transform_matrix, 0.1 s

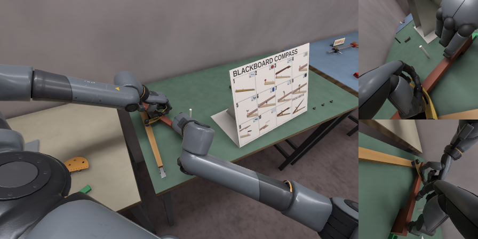R 496 171 49, 53 -13 -84, 36 93 8, 35, tips 17 11 123, 27 82 125, 6 44 75, -13 40 67. L 538 317 33, 0 0 -100, -86 51 0, 6, tips 17 -29 107, 25 -58 109, 6 -45 64, -13 -42 58. Base. Head 25 49. Camera 118 32 569, 60 28 -75, 42 -91 0
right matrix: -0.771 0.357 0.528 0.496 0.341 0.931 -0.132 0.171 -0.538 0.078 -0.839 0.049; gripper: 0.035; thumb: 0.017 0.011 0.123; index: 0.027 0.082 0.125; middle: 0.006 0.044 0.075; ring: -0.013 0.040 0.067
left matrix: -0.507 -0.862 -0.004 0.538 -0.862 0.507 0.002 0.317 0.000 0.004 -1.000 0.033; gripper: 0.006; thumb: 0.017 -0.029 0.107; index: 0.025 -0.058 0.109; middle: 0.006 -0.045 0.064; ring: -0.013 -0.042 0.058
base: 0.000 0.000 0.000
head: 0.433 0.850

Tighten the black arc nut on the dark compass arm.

right matrix: -0.775 0.365 0.517 0.498 0.346 0.928 -0.137 0.168 -0.530 0.073 -0.845 0.037; thumb: 0.023 0.011 0.124; index: 0.027 0.083 0.125; ring: -0.013 0.041 0.067
left matrix: -0.690 -0.724 -0.010 0.539 -0.724 0.690 0.006 0.316 0.003 0.011 -1.000 0.031; gripper: 0.000; thumb: 0.018 -0.035 0.105; index: 0.024 -0.050 0.105; ring: -0.013 -0.042 0.056
